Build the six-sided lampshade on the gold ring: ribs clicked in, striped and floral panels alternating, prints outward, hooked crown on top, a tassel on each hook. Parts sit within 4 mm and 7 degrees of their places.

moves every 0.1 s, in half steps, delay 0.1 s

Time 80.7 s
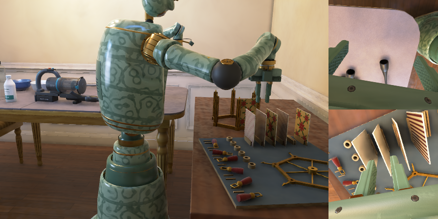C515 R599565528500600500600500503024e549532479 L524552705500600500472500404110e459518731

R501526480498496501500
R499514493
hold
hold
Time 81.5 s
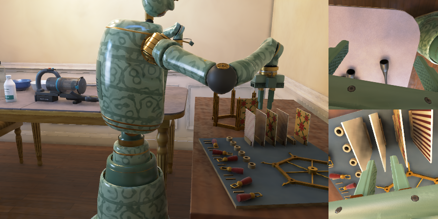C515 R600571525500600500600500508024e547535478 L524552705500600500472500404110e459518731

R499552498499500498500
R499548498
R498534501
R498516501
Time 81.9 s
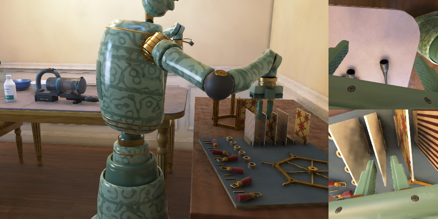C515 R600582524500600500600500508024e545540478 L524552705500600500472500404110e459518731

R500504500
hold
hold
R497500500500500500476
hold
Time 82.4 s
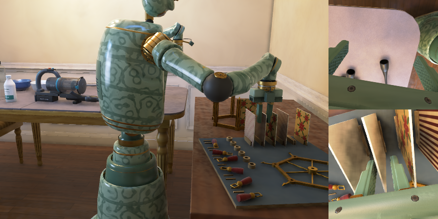C515 R600583524501600500600500508024e545541478 L524552705500600500472500404110e459518731

R500498500
hold
R500496500
R500482500
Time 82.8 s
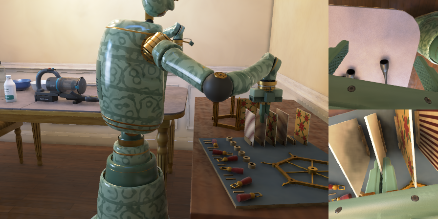C515 R600583525500600500600500508001e545541478 L524552705500600500472500404110e459518731

R500460500
R498430501
R498406501
R500388500
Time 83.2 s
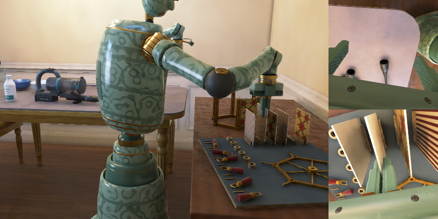C515 R600572525500600500600500508001e548533477 L524552705500600500472500404110e459518731

R498380501
R498378510e518410503
R493388525500504500500e518402508
R484426561500520500500e523418520
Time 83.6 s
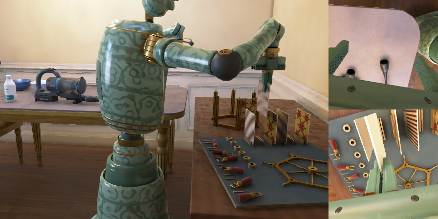C515 R599547526501600499600499508001e552515478 L524552705500600500472500404110e459518731

R476468598500538500500e534446536
R473492619500546500500e544460554
R472498623503546500500e547470563 Le500500500
R470500624503544500500
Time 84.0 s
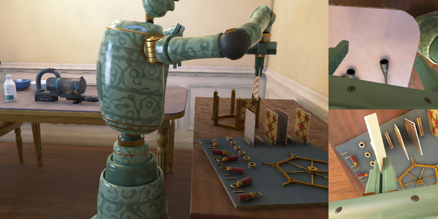C515 R594540547500600499598500481001e561505489 L524552705500600500472500404110e459517731

R472502623503544500500
R473500624502544499500
R470500624502544499500
R469500625503544500500
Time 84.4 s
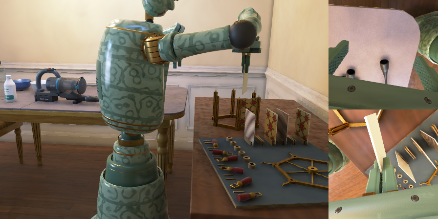C515 R588540573500600499586499450001e570498508 L524552705500600500472500404110e459518731

R471502626503542500500e525476605
R471502626503544500500e521486612
R470502624503544500500e512490611
R472500620503542500500e502488609
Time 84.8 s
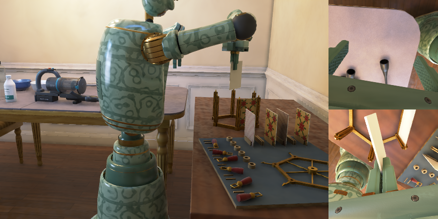C515 R582541599500600499565499424001e574493531 L524552705500600500472500404110e459518731

R472500611503538497500
R477500589504530499500
R484500564503520500500
R492504536503512500500
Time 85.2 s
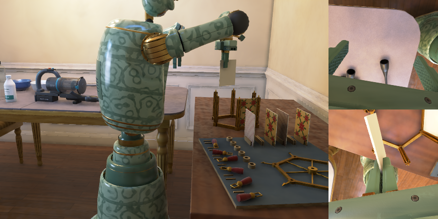C515 R577541620500600499544499410001e571489549 L524552706500600500472500404110e459518731

R496506517
R498508504
R498510501
R498508501
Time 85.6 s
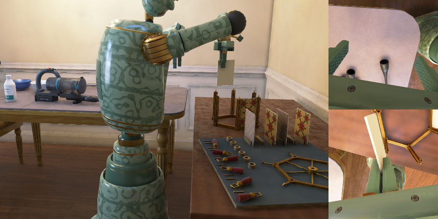C515 R576542623500600500541500409001e572490551 L524552705500600500472500404110e459518731

hold
hold
R499498498
R499500498
R500506500
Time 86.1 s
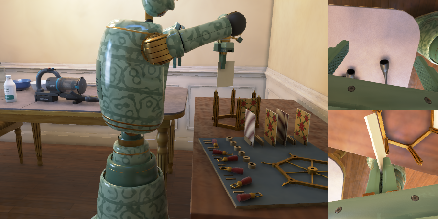C515 R576543623500600500541500409001e572491551 L524552705500600500472500404110e459518731

R500514500
R500518500
R502520499
R499520498
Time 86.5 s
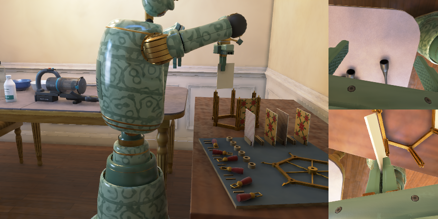C515 R577548623500600500541500409001e572493551 L524552705500600500472500404110e459518731

R499520498
R499512498
hold
hold
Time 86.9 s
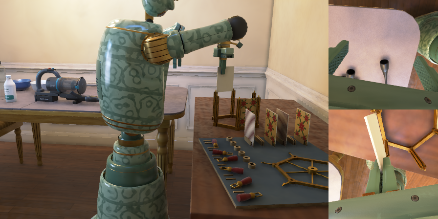C515 R577550623500600500541500409001e573495551 L524552705500600500472500404110e459518731

R500514500
R500530500
R500548500
R500562500
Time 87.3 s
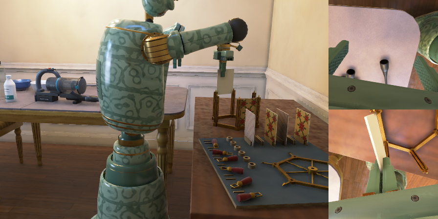C515 R577556623500600500541500409001e574499551 L524552705500600500472500404110e459518731

R497572500
R497576500
R499574498
R500568500e504552502
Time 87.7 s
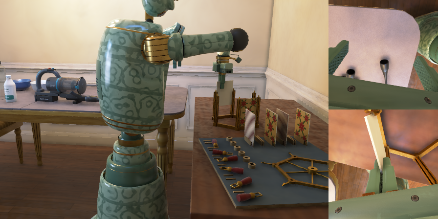C515 R577572623500600500541500409001e575509551 L524552705500600500472500404110e459518731

R500552500
R499534498
R499520498
R499512498
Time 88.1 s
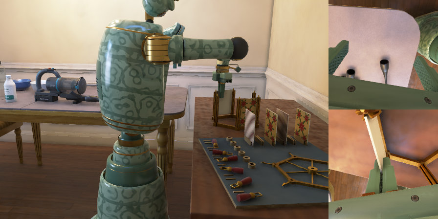C515 R577581623500600500541500409001e575515552 L524552705500600500472500404110e459518731

hold
R500496500
hold
hold
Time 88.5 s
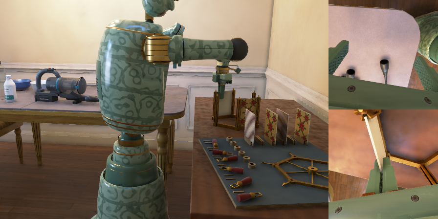C515 R577581623500600500541500409001e575515552 L524552705500600500472500404110e459518731

hold
R497498500500502500523
hold
hold
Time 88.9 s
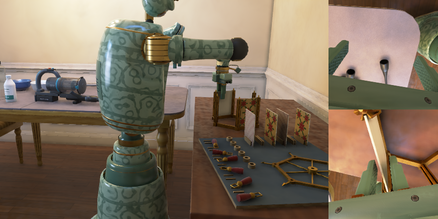C515 R577581623500600500540500408024e575515552 L524552705500600500472500404110e459518731

R500500500
R500490500500498500500
R499472498
R499446498
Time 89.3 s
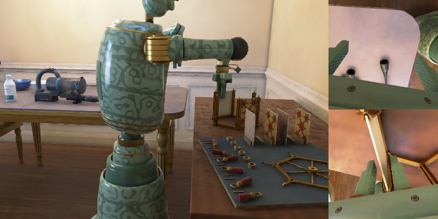C515 R577579623500600500541500409024e575514552 L524552705500600500472500404110e459518731

R502420499
R503420476500492500500
R507442438500478500500
R511470403500466500500
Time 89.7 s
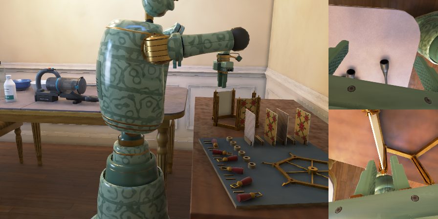C515 R577564618500600500548500412024e576504545 L524552706500600500472500404110e459518731

R514490385498460501500
R514500376498458501500e496522379
R513504375498456501500e486528377
R515506373500456500500e476530381
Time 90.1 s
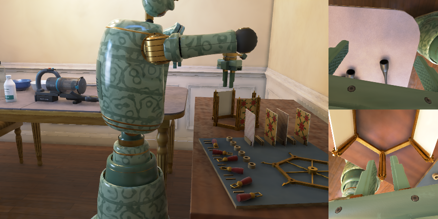C515 R580562593500600501572501430024e575508520 L524552705500600500472500404110e459518731

R515506373497456500500e466528384
R515504373497456500500
R513504375497456500500
R513506375498456501500
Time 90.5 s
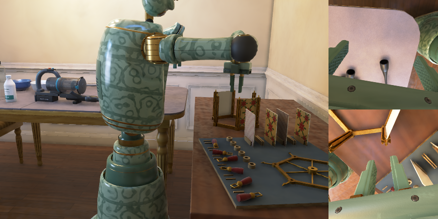C515 R584563566500600501590500457024e566513496 L524552705500600500472500404110e459518731

R513506375498456501500
R515504373497456500500
R513504375497456500500
R511506385498458501500
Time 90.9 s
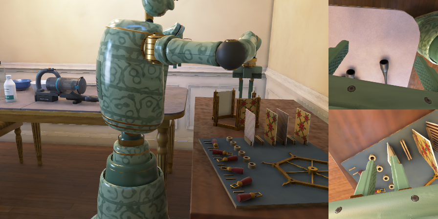C515 R587564540500600500599500488024e550516477 L524552705500600500472500404110e459518731

R511510403500464500500
R508518430499474498500
R504526459
R501524483
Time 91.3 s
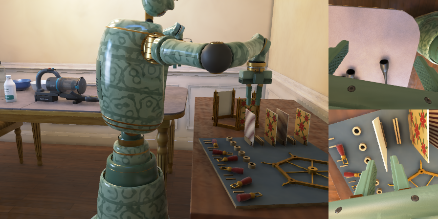C515 R589568524500600501600500508024e541517470 L524552705500600500472500404110e459518731

R500512494
hold
R499500498500500500500
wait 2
R500512500
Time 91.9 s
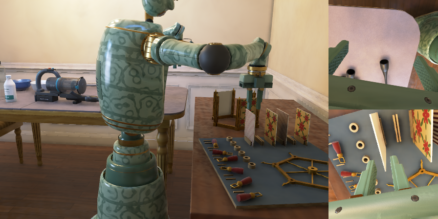C515 R589569523500600500600500507024e540518470 L524552705500600500472500404110e459518731

R500528500498498501500
R499546498
R499554498
R499546498
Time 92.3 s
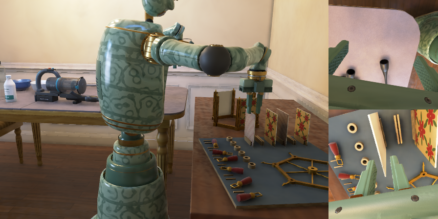C515 R589577523499600499600501508024e540520470 L524552705500600500472500404110e459518731

R500532500
R498518501
hold
hold
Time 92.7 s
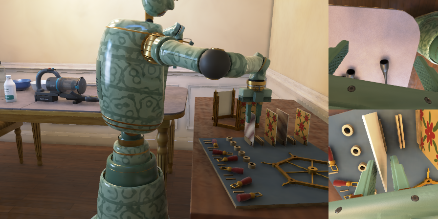C515 R589583523499600500600501508024e540522470 L524552705500600500472500404110e459518731

hold
R500498500500500500476
hold
hold
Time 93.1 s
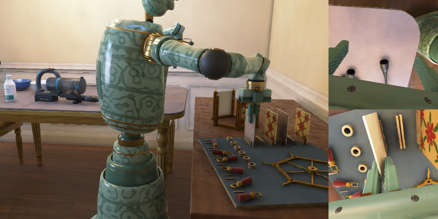C515 R589583523500600499600500508001e540522470 L524552705500600500472500404110e459518731

hold
R497490500
R497474500
R497448500
R498420501
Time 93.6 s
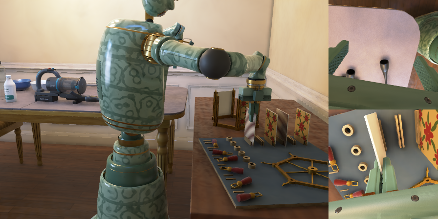C515 R589579523500600500600500508001e540520470 L524552705500600500472500404110e459518731

R500398500
R500386500
R501380504
R501378510
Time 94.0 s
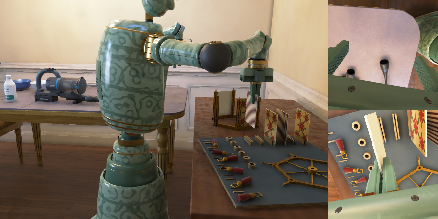C515 R589557524500600500600500508001e542514471 L524552705500600500472500404110e459518731

R497402537500488500500
R490446577500466500500
R485482608500450500500
R486496621500446500500
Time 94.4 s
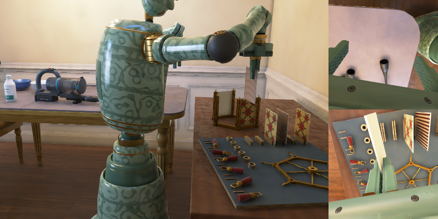C515 R587541535500600500597500524001e552508479 L524552705500600500472500404110e459518731

R484500622500448500500
R484502622501448502500
R485502619501450502500
R485502614503452500500
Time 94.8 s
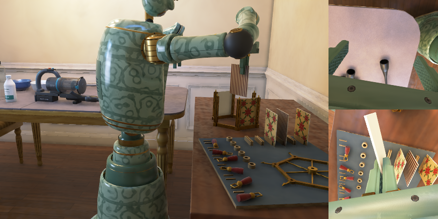C515 R584541561500600499580501560001e566507498 L524552705500600500472501404110e459518731

R486502597503458500500e537494579
R491500572502468499500e524494558
R494502545502480499500e514498538
R498504523
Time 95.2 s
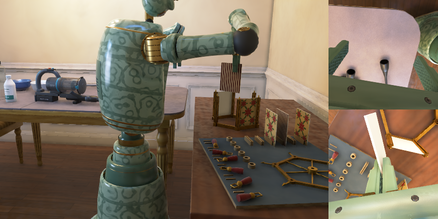C515 R582541579500600499561501579001e573506511 L524552705500600500472500404110e459518731

R499508508
R498510501503500500500
R497508500
R500504500
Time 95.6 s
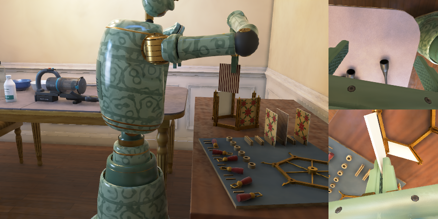C515 R582543581500600500559500581001e573508512 L524552705500600500472500404110e459518731

hold
hold
hold
R499506498499498498500
R499514498
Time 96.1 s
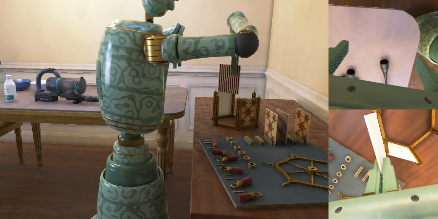C515 R582543581500600501559499581001e573509512 L524552705500600500472500404110e459518731

R500518500497500500500
R500518500
R499520498
R499522498
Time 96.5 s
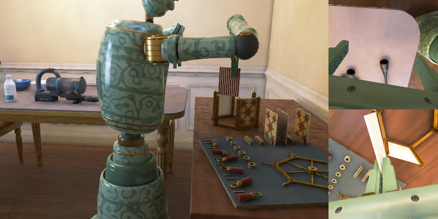C515 R582548581500600499559501581001e573511512 L524552705500600500472500404110e459518731

hold
hold
hold
R499514498
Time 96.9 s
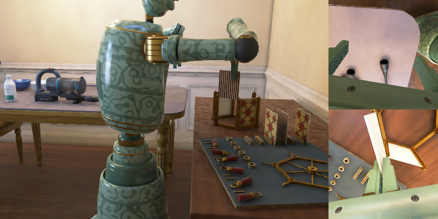C515 R582550581500600499559500581001e573513512 L524552705500600500472500404110e459518731

R500532500502500499500
R500550500
R499562498
R499572498e493564498
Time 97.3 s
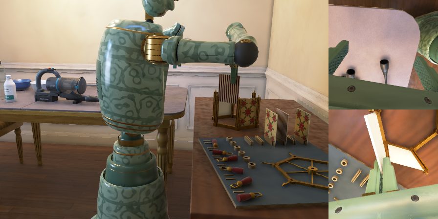C515 R582558581501600500559500581001e573520511 L524552705500600500472500404110e459518731

R500576500
R498576501
R497568500
R499550498
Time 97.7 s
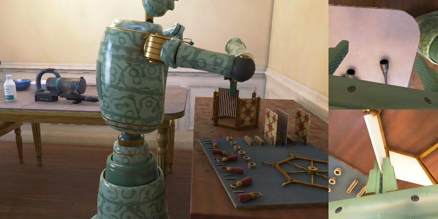C515 R582574581501600500559500581001e571534511 L524552705500600500472500404110e459518731

R499532498
R500520500
R500514500
R500504500
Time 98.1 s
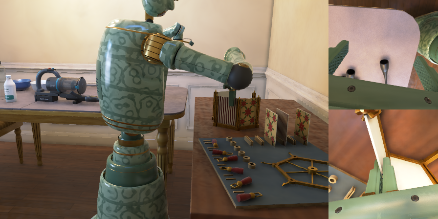C515 R582581581501600500559500581001e569537511 L524552705500600500472500404110e459518731

R499498498
hold
hold
hold
R500498500500500500523
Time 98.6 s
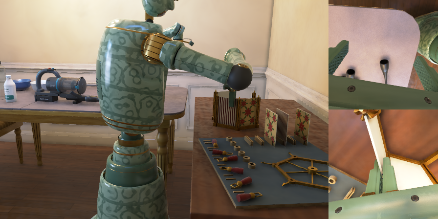C515 R582581581501600500559500581001e569537511 L524552705500600500472500404110e459518731

hold
hold
hold
R497490500
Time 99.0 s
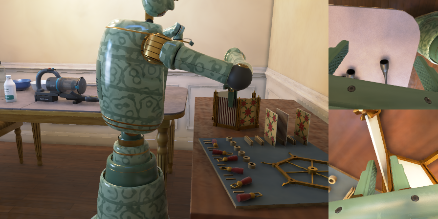C515 R582581581501600500559500581024e569537511 L524552705500600500472500404110e459518731

R497472500
R499446498
R502418499
R512418477500510500500
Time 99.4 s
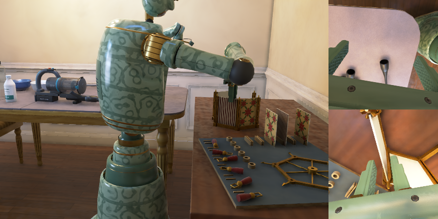C515 R582570581501600500559499581024e571529511 L524552705500600500472500404110e459518731

R528444441500526500500e488460452
R543474409500540500500e471482430
R553494393501546502500e461492422
R556502388500548503500e458498428
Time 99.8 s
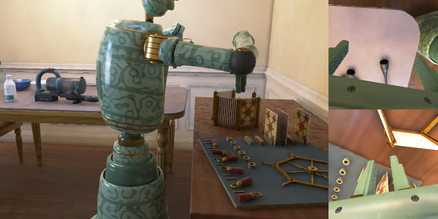C515 R590563564501600500578499563024e566523497 L524552705500600500472500404110e459518731

R555504386498550501500
R556504388499550498500
R556506388499550498500
R551506394500548500500
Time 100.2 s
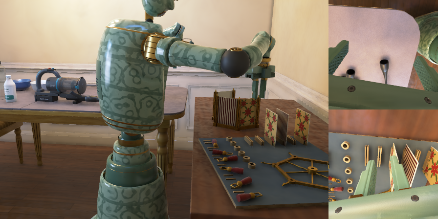C515 R603564540500600500595500530024e557522485 L524552705500600500472500404110e459518731

R545510411500542500500
R531516436499530498500
R518526463499514498500
R507524483
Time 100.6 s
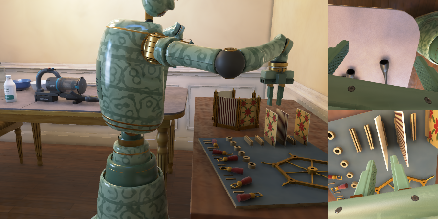C515 R610568525500600500600500508024e554523481 L524552705500600500472500404110e459518731

R502512496
hold
hold
hold
R498512501
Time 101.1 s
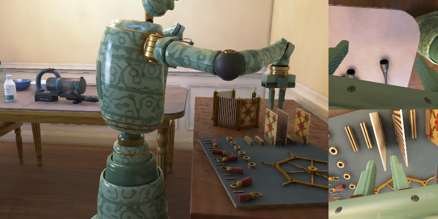C515 R610569525500600500600500508024e553524481 L524552705500600500472500404110e459518731

R498528501
R498546501
R500554500
R500548500
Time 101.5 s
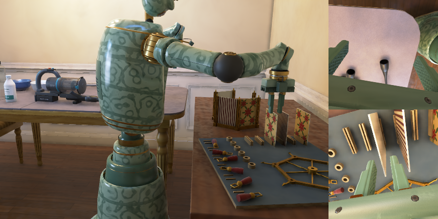C515 R610577525500600500600500508024e553527481 L524552705500600500472500404110e459518731

R500534500
R498516501
hold
hold
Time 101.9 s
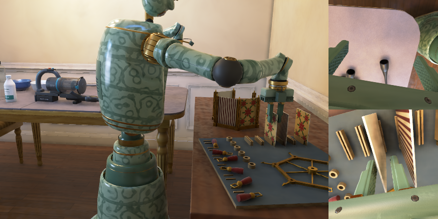C515 R610583525500600500600500508024e553529481 L524552705500600500472500404110e459518731

R499500498
R499500498500500500476
hold
R500498500
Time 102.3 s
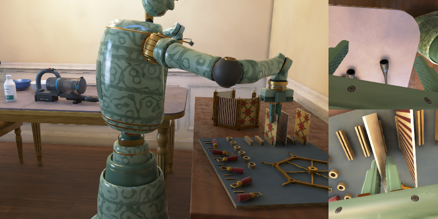C515 R610583525500600500600500508001e552529481 L524552705500600500472500404110e459518731

hold
R500496500
R498480501
R498460501
R498432501
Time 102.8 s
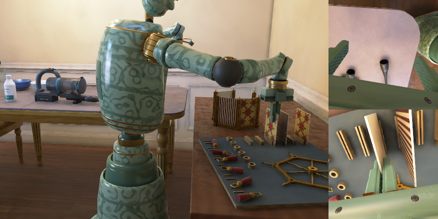C515 R610580525500600500600500508001e553527481 L524552705500600500472500404110e459518731

R499408498
R499390498
R498382501
R495380510
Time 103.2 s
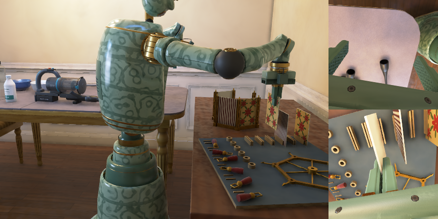C515 R610560525501600500600499508001e554518481 L524552705500600500472500404110e459518731

R487388522
R468428554500504500500
R450470589500508500500
R440494605498508501500
